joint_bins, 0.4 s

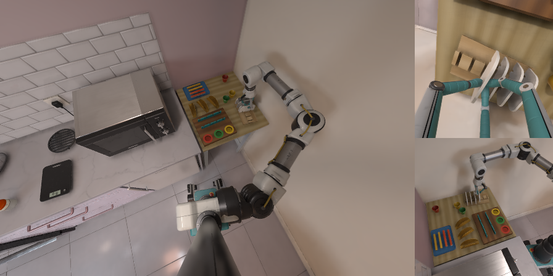R joints 117 49 -116 71 -85 90 -162, 630 -400 982, 1 -21 -98, 100 1 1, 1, tips 0 -9 199, 5 4 198, -2 4 198. Torso joints 313. Base. Camera 92 -19 1813, 38 -6 -92, -16 -99 0

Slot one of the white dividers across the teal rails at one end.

128 105 132 131 144 141 209 48 128 128 128 128 128 128 128 129 127 129 128 128 128
